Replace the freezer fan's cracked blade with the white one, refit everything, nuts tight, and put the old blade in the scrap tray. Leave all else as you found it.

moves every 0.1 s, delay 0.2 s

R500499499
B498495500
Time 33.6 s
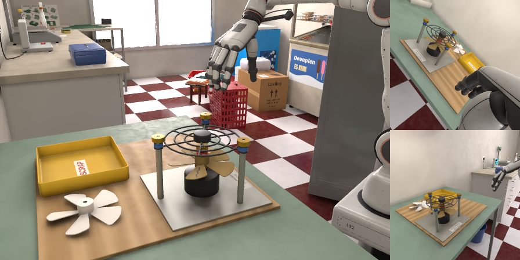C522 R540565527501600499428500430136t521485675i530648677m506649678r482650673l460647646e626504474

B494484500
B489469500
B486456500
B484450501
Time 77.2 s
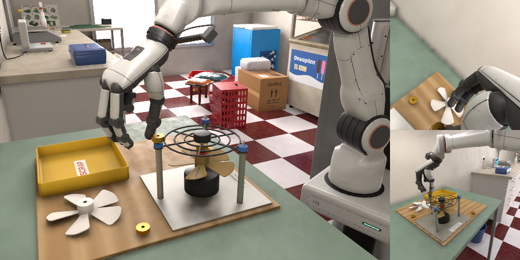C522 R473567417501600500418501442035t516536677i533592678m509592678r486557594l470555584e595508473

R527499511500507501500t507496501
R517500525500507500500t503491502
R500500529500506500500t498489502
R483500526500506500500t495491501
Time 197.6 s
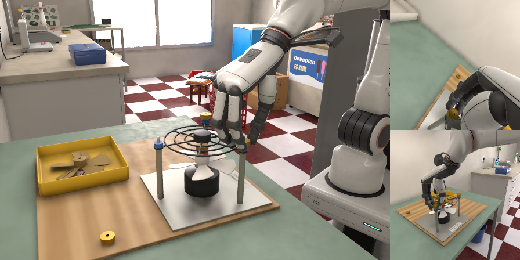C522 R530568416501600500410501455017t519547676i535584678m508587678r486560580l469559572e642503494

R499499501501534500500
R499499501501534500500t509528490m500484493
R499499502501531500500
R500499503501525499500t509529489m499482492
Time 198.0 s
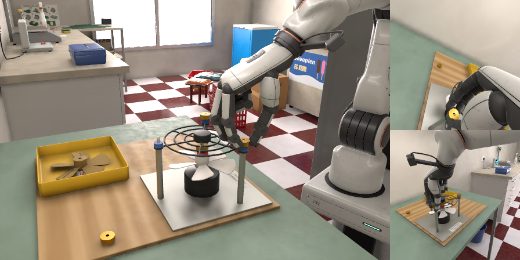C522 R530568415500600499400500500016t519548676i534581678m509588678r485561580l469559572e638502494

R500499503501514499500
hold
hold
R500499503501500499500t509524492i497490496m499485494
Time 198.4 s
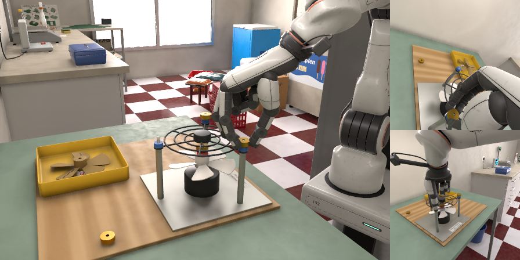C522 R529568415500600499404500528015t518548675i534581678m509588678r485561580l469559572e632501489

R500499503501499499500t504510498i499496499m500494498
R500500503500500499500t500499500i500501500m500501500
R500499503500502499500t500499500
R500494503t500499500i500502500m500502500
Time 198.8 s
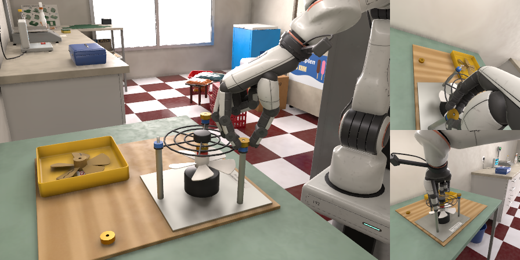C522 R529567415500600500404500527016t518548676i535582678m509588678r485561580l469559572e632501489

R500487502500500500500t500501500i499499500m500500499
R498479500500498500500t500499499i499500499m500502500
R494476498500496500500t501496500i499507500m500504500r500499502l501498503
R485483493500494500500t502495500m500503500r500499505l500498505
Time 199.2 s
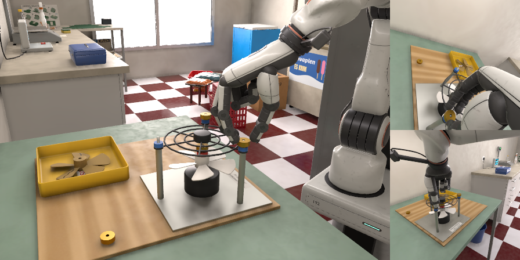C522 R529564416500600500404500528019t517546676i534583678m509589678r485561580l469559572e632501489

R475494489500492500500t503496501r501498505l501496506
R464507484500490499500i500502500r501498509l500498507
R457517481500489500500i500501500l500500505
R452524478499488501500t501500500r499501505l501500505
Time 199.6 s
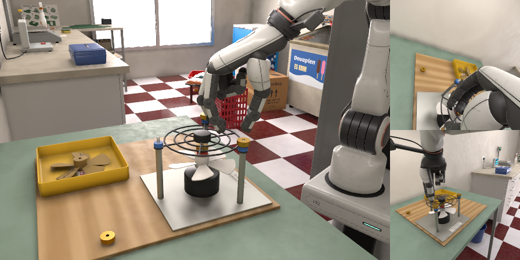C522 R521558412501600500402501518029t520541676i534591678m509592678r486559585l469556578e629501485

R451528477499487501500r499500503
R450529478499486501500l501500502
R451528478498486502500r500499502
R452528478498486502500
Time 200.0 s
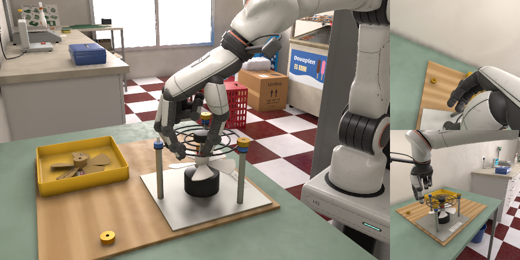C522 R500569403502600502400502499030t521541676i534592678m509592678r486558592l470555584e615502474

R451529478498486502500
R451530478498487502500
R453531479498488502500
R461531483498489502500
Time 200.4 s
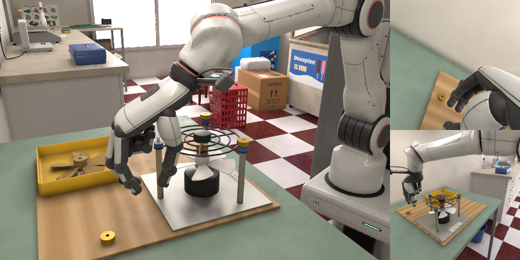C522 R479582393502600502402503478030t521541676i534592678m509592678r486557594l470556584e598509463

R471529487498490502500
R482523492498492502500
R492515497498494502500
R498507500
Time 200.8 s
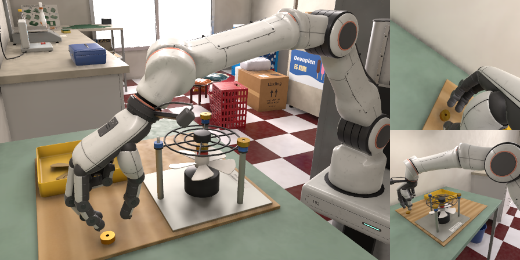C522 R464595386502600501407502462030t521541676i534592678m509592678r486557594l470556584e582519456

R500502501499499501500
R501499500
hold
hold
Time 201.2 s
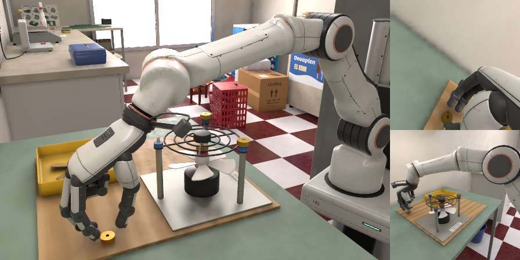C522 R463598386501600500409501458030t521541676i534592678m509592678r486557594l470556584e580521456

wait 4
R502504500
R502510500
R501512500
R500511501t500502500i500497500m500498500
